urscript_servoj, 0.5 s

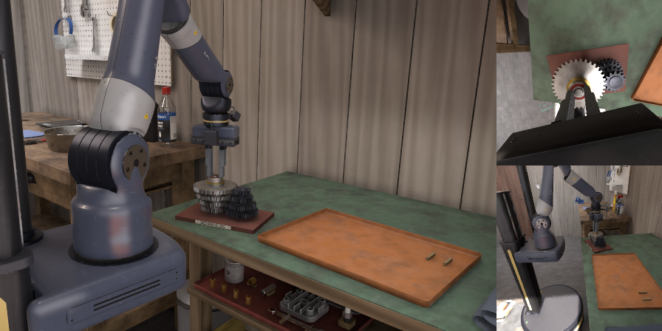R joints -19 25 102 0 53 -11, 416 113 121, -1 0 -100, 50 -86 0, 21. Torso joints 524. Base. Camera -332 -749 422, 69 68 -24, 71 -71 2
servoj([-0.3287, 0.4438, 1.7830, -0.0080, 0.9230, -0.1946])
rq_move(207)
set_torso([0.524])
set_base([0.000, 0.000, 0.0000])

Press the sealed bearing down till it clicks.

servoj([-0.3272, 0.4381, 1.7799, -0.0067, 0.9312, -0.1969])
rq_move(147)
set_base([0.000, 0.000, 0.0005])
